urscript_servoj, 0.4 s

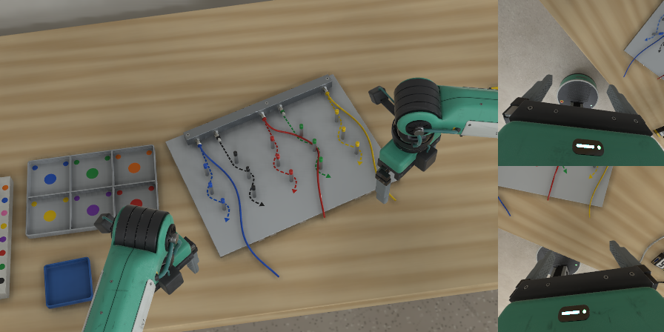R joints 115 68 -102 110 -77 97 -138, 515 -381 989, 0 0 -100, 0 -100 0, 110. L joints 109 21 -96 80 -73 94 -122, 645 71 1023, 0 0 -100, 0 -100 0, 110. Torso joints 518. Camera 111 292 2277, 41 -33 -85, -70 -71 -6
servoj([2.0088, 1.1793, -1.7760, 1.9209, -1.3492, 1.7011, -2.4029]) # right
rq_move(0) # right
servoj([1.9013, 0.3692, -1.6677, 1.3908, -1.2748, 1.6480, -2.1225]) # left
rq_move(0) # left
set_torso([0.518])

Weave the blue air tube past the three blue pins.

servoj([1.9900, 1.1321, -1.7725, 1.9049, -1.3691, 1.6654, -2.3421]) # right
rq_move(9) # right
servoj([1.9011, 0.3694, -1.6677, 1.3909, -1.2742, 1.6492, -2.1225]) # left
